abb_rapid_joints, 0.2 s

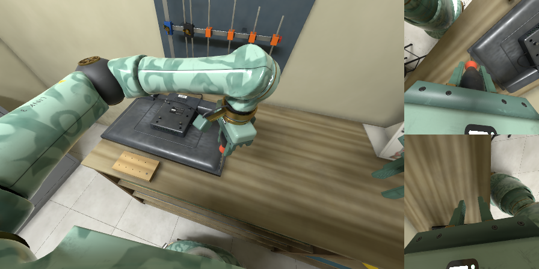R joints 100 81 -73 136 -123 125 102, 355 -328 968, -1 1 -100, -100 0 1, 30. L joints 96 10 -81 105 133 -129 -101, 414 -3 919, -1 7 -100, 88 47 2, 35. Torso joints 236. Base. Head 11 53. Camera 183 14 1262, 59 12 -80, 20 -98 0
T_ROB_R: MoveAbsJ [100.2,81.4,-73.2,136.0,-122.8,124.6,101.9], vmax, fine, tool0;
T_ROB_R: g_MoveTo 29.8;
T_ROB_L: MoveAbsJ [96.0,10.2,-81.1,105.2,133.4,-129.5,-101.1], vmax, fine, tool0;
T_ROB_L: g_MoveTo 34.6;
Set_torso [236.3];
Set_base [0.0,0.0,0.0];
Set_head [11.5,52.8];

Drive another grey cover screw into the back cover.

T_ROB_R: MoveAbsJ [100.2,81.3,-73.3,135.9,-122.9,124.7,101.8], vmax, fine, tool0;
T_ROB_L: MoveAbsJ [91.8,9.6,-77.4,106.2,133.5,-136.7,-120.3], vmax, fine, tool0;
T_ROB_L: g_MoveTo 0.0;
Set_base [0.1,-0.2,0.0];
